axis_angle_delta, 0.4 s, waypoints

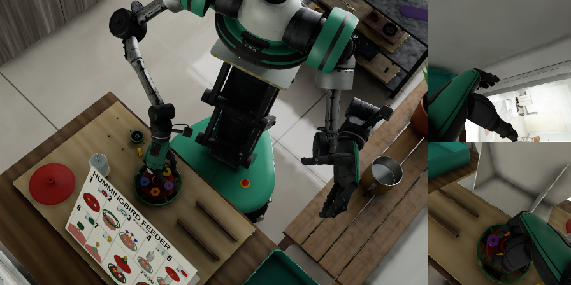R 454 -66 113, -7 38 -92, 100 -3 -8, 21, tips 15 22 124, 15 72 125, 7 43 73, -10 40 65, -21 39 59. L 530 323 673, 83 -55 10, -55 -78 31, 96, tips 15 12 123, 21 -106 124, 4 -106 125, -13 -107 122, -28 -104 102. Base. Camera 1011 224 1628, -43 -13 -89, -47 88 10

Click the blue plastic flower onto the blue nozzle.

right position: 0.1 0.7 -1.0; rotation: 0.06 0.08 1.00 3.8; gripper: 2.0; thumb: 0.0 0.0 0.0; index: 0.0 0.0 0.0; middle: 0.0 0.0 0.0; ring: 0.0 0.0 0.1; little: 0.0 0.0 0.0
left position: 0.0 -0.1 0.1; rotation: 0.52 -0.21 0.83 0.1
base: 0.0 0.0 0.0
